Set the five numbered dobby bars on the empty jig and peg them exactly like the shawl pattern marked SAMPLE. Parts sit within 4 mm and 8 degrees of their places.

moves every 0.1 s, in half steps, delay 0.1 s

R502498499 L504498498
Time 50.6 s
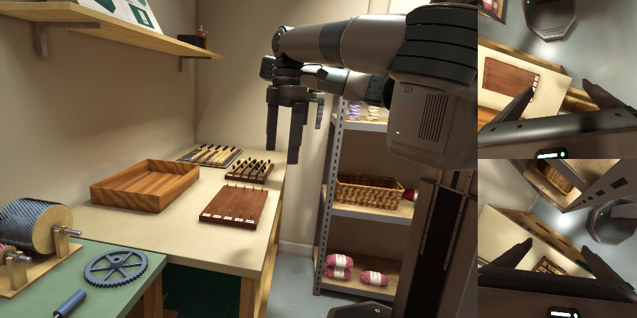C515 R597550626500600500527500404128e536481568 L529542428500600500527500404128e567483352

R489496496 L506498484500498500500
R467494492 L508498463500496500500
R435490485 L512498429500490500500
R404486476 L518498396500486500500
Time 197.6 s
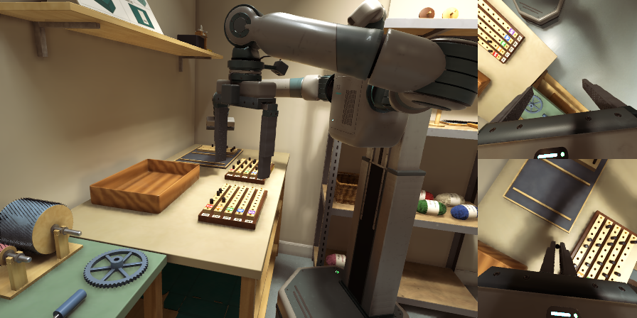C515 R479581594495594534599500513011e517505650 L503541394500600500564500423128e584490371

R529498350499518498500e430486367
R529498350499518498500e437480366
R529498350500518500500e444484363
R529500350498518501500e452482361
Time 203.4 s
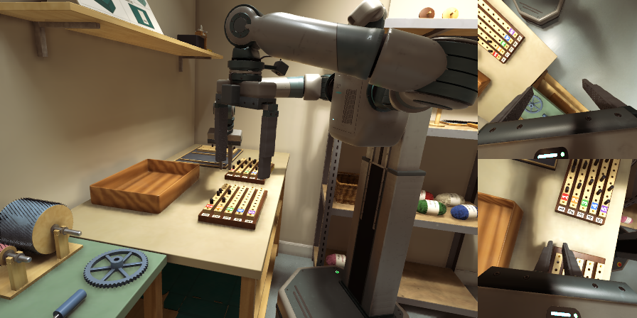C515 R490585540503594534599500489025e498504597 L503541394500600501564500423128e584490371

R480498650500482500500e529484633
R480498650502482499500
R479498648502482499500
R479498648502482499500
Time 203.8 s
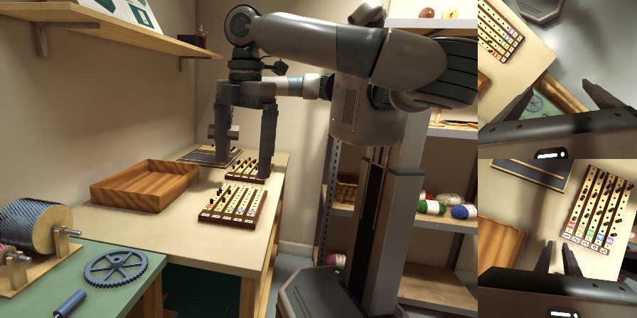C515 R486585563500594534600500499025e502502619 L503541394500600501564500423128e584490371

R479498648500484500500
R479498648500484500500
R479498648500484500500e562484608
R481498647500484500500
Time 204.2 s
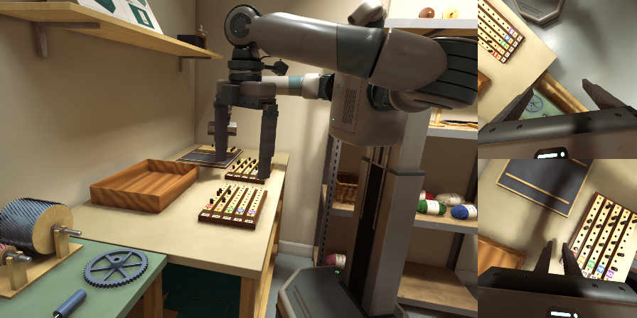C515 R482585587497594534600500508025e511501639 L503541394500600501564500423128e584490371

R481498647500484500500
R480498646500484500500
R479498648503484501500
R479500648503484501500
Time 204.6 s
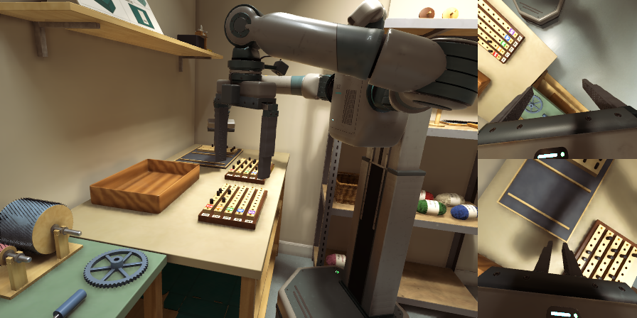C515 R478585610494594533599500517025e522499656 L503541394500600501564500423128e584490371

R479498648501484502500e574496575
R479498648500484500500e575494568
R481498647500482500500e574494560
R481498647501482502500
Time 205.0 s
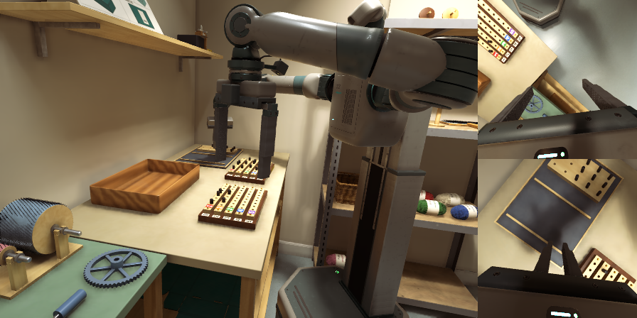C515 R474585633492594533597500526025e535498669 L503541394500600501564500423128e584490371

R480498646501482502500
R480498646501484502500
R478498647501484502500
R478498647501484502500
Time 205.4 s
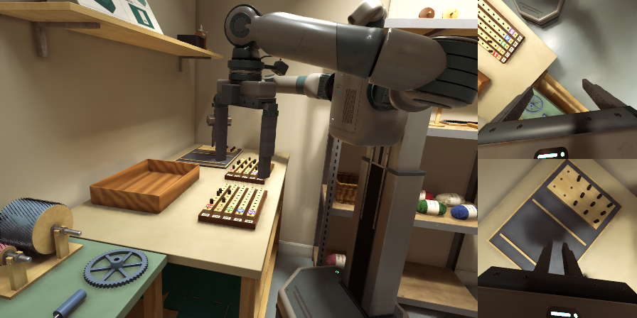C515 R470585656488594532594500535025e546498678 L503541394500600501564500423128e584490371

R480496646501484502500
R480498646503484501500
R480500646503484501500e522500514
R480508646501484502500e512500507
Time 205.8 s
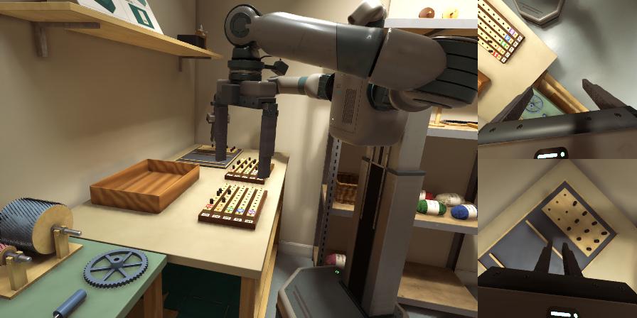C515 R466585680485594531590500543025e554499683 L503541394500600500564500423128e584490371

R481516643501486502500
R482526640501488502500
R483536633501490502500
R486538616503492501500
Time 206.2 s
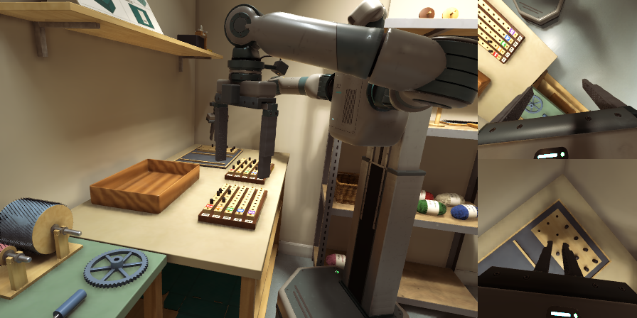C515 R463589702483594529587500550025e556500684 L503541394500600500564500423128e584490371

R487532591503494501500
R491520560
R496510533
R500502513501498502500
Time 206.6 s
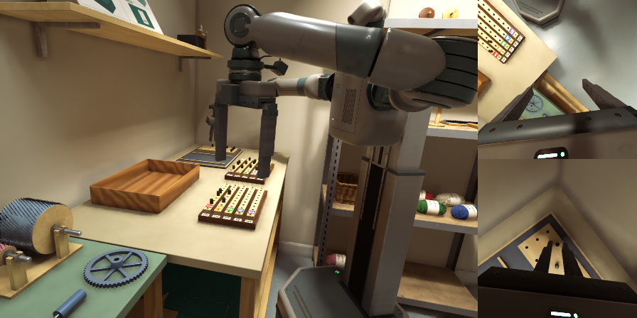C515 R460594717482594529585500553025e552503681 L503541394500600500564500423128e584490371

hold
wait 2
R501498497
hold
hold
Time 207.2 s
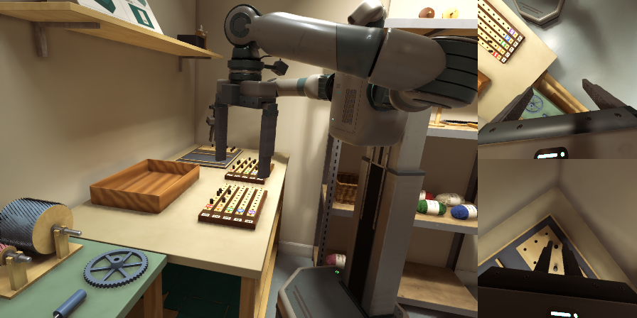C515 R460594718482594529585500553025e552503681 L503541394500600500564500423128e584490371

R502498495
hold
R502498495
hold
hold
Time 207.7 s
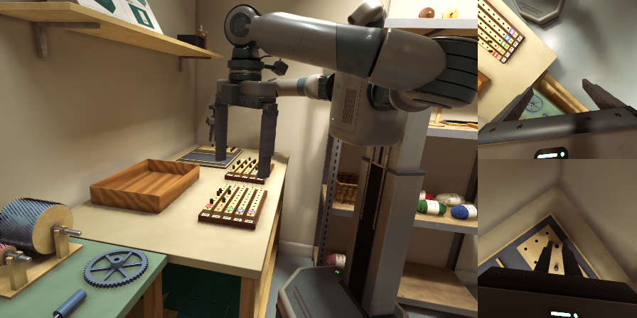C515 R460594717482594529585500553025e552503681 L503541394500600500564500423128e584490371

R502512499
R502530499
R502542499
R502542499
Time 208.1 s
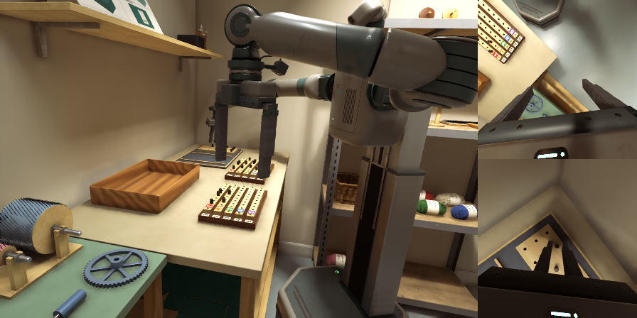C515 R460597717482594529585500553025e551504681 L503541394500600500564500423128e584490371

R504528498
hold
hold
R502500499500500500483
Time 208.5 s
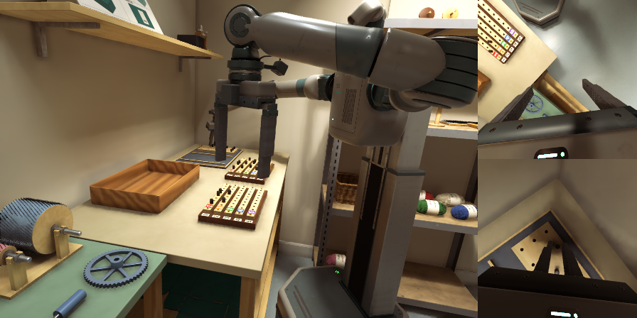C515 R460602717482594529585500553025e550506680 L503541394500600500564500423128e584490371

R502498499
hold
hold
hold
R502498499500500500496
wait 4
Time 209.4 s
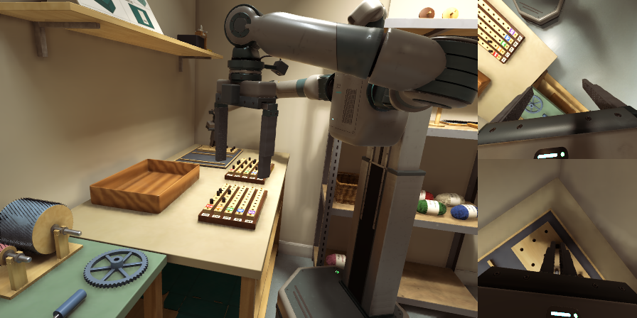C515 R460602717482594529585500553011e550507680 L503541394500600500564500423128e584490371

hold
R503498501
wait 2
R503476501
R502452499e504476505
R502426495
R504414485
R512416461500504500500
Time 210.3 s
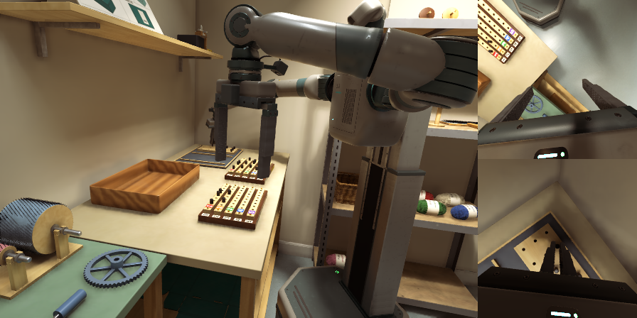C515 R460597717482594529585500553011e551504681 L503541394500600500564500423128e584490371

R517426429500506500500
R522442400500508500500
R524456377500510500500
R527470364500512500500
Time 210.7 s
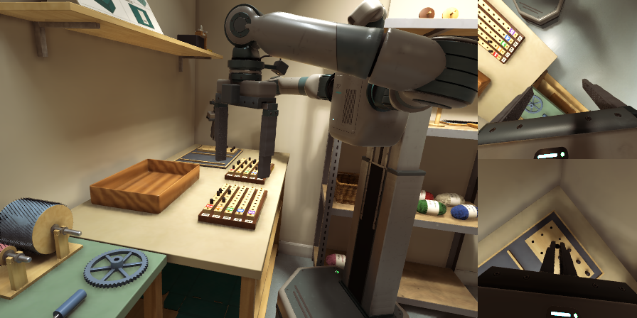C515 R462585709482594530586500551011e556499684 L503541394500600500564500423128e584490371

R528478357499514498500
R531488354499516498500e483492493
R531494354499516498500e471492487
R531498354499518498500e463492483
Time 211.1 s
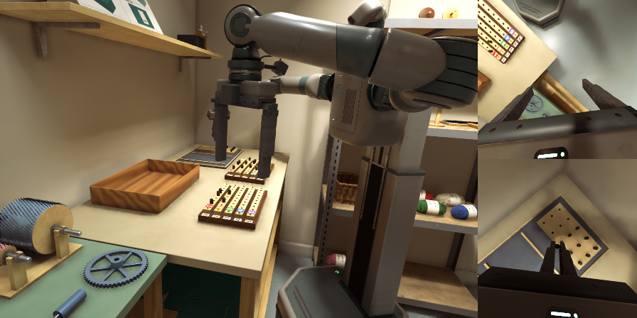C515 R466581687484594531589500545011e558498685 L503541394500600500564500423128e584490371

R531500354499518498500e456496475
R531498354500518500500e449494469
R531498354498518501500e440492465
R531498354497518499500e433494459
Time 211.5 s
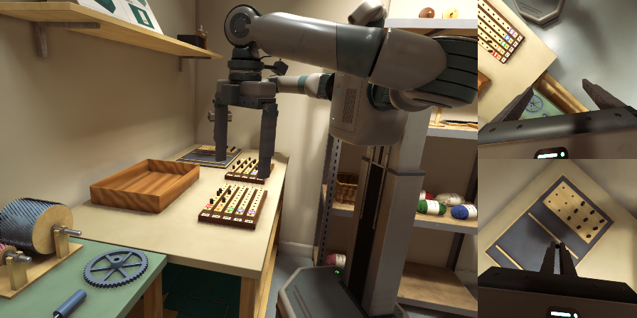C515 R471581664487594533593500536011e552497682 L503541394500600500564500423128e584490371

R531498354499518498500
R531500354499518498500
R532500355499518498500
R532500355499518498500e418498433
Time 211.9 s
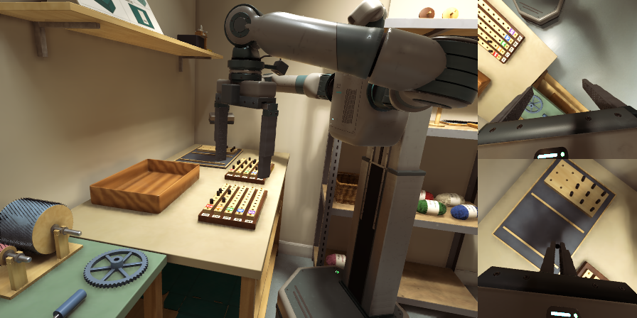C515 R476581641491594534596500527011e542496675 L503541394500600500564500423128e584490371

R532498355500518500500
R532498355500518500500
R532498355500518500500
R532498355497518499500
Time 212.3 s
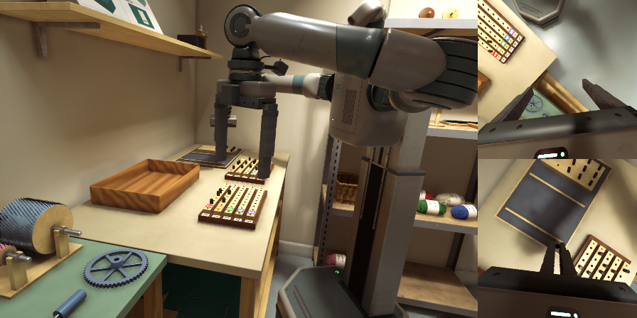C515 R480581618494594534599500517011e529496664 L503541394500600500564500423128e584490371

R532498355497518499500e419506397
R530498356500518500500e420506390
R531500354500518500500e423504384
R532500355500518500500
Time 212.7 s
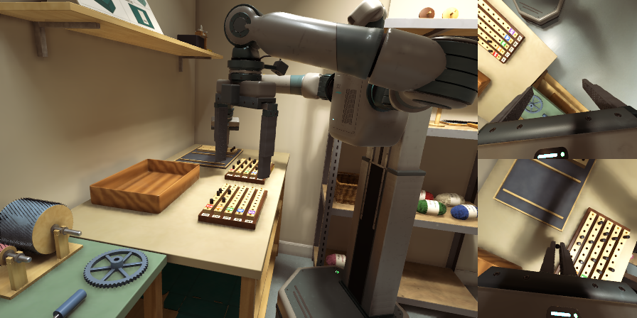C515 R485581594497594535600500507011e516497648 L503541394500600500564500423128e584490371

R530498356498520501500
R530498356497520499500
R532500355497520499500
R532502355500520500500e456516364
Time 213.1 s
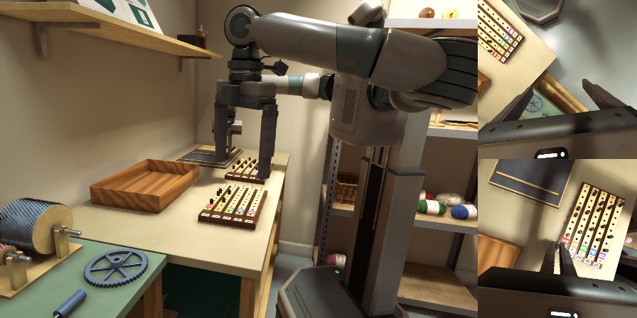C515 R490581571501594535600500496011e506499629 L503541394500600501564500423128e584490371

R532504355500520500500e463514365
R530510356500518500500e470516361
R529520359498516501500
R528530366498512501500
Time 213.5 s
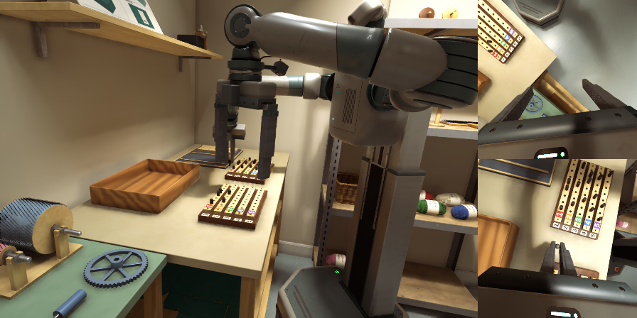C515 R495582548505594535599500485011e500501607 L503541394500600501564500423128e584490371

R528536375498510501500
R523534397498508501500
R518526422498506501500
R513516454
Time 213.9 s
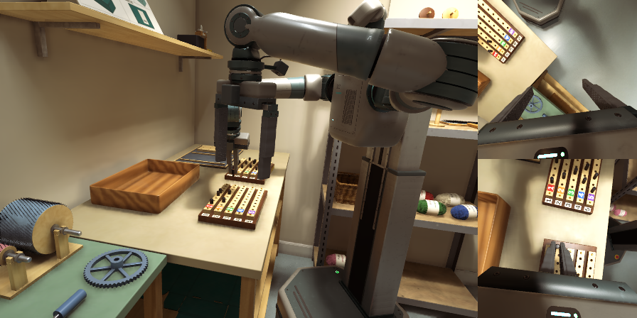C515 R499587527507594534598500479011e498507588 L503541394500600501564500423128e584490371

R507506479
hold
hold
hold
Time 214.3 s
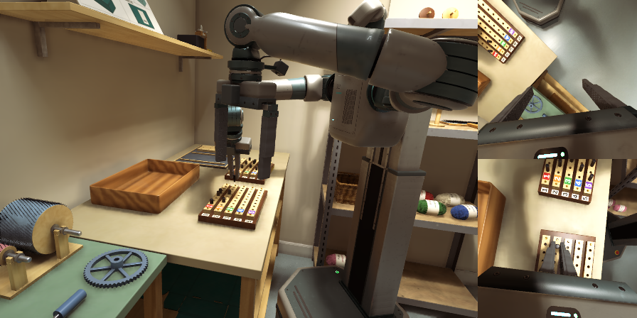C515 R500589521508594534597500478011e499509582 L503541394500600501564500423128e584490371

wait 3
R502498504
hold
hold
R500508504
R501516506
R501524506
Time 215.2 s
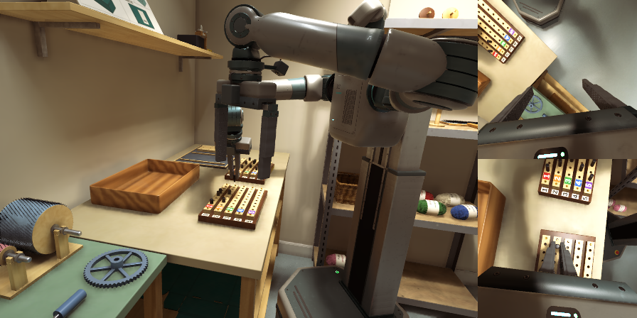C515 R500589521508594534597500478011e499509582 L503541394500600501564500423128e584490371

R503524505
R502526504
R501526502
R501528502
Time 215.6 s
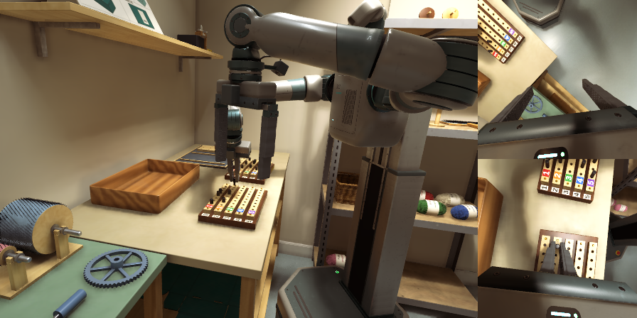C515 R500593522508594534597500478011e499511582 L503541394500600501564500423128e584490371

R503526501
R504520503
hold
hold
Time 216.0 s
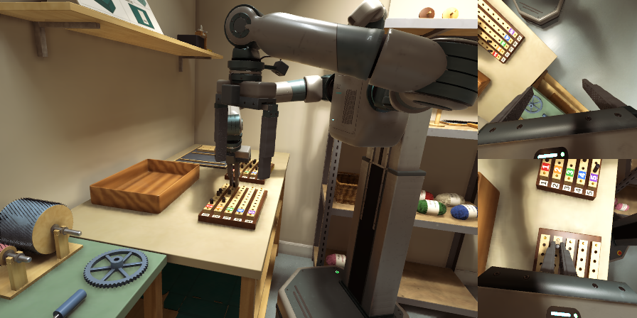C515 R500598522508594533598500478011e499514582 L503541394500600501564500423128e584490371

hold
R502500504500500500514
hold
hold
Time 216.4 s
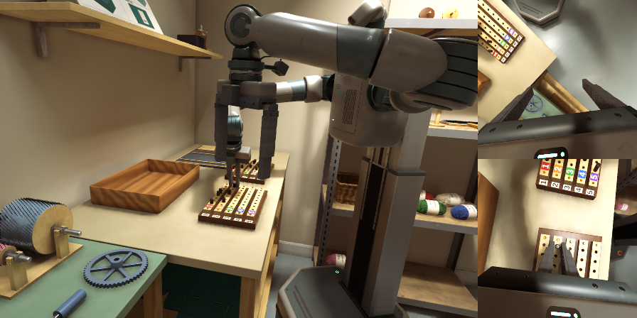C515 R500598522508594534598500478025e499514582 L503541394500600501564500423128e584490371

hold
R501486502e499488498
R501466502e497476499
R500446509e495464509
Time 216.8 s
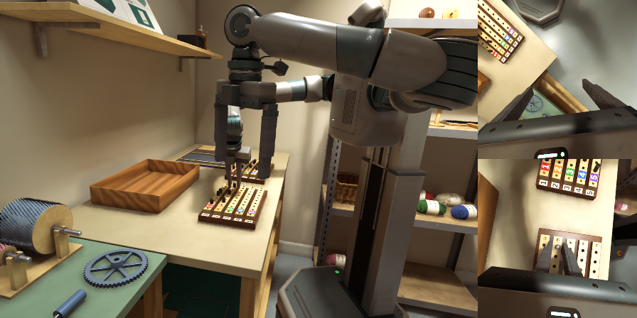C515 R500597522508594534598500478025e499514582 L503541394500600501564500423128e584490371

R498434523e494458525
R493438550498500501500
R488454584496500502500
R483472615496500500500
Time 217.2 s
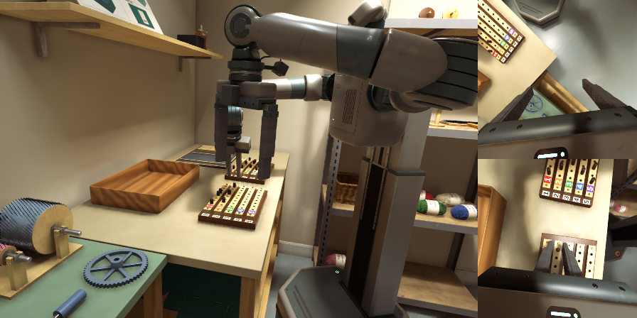C515 R499588526507594533598500478025e498508586 L503541394500600501564500423128e584490371

R480484632494500501500
R477490640494500501500
R478494642492500502500e530486643
R478496642492500502500
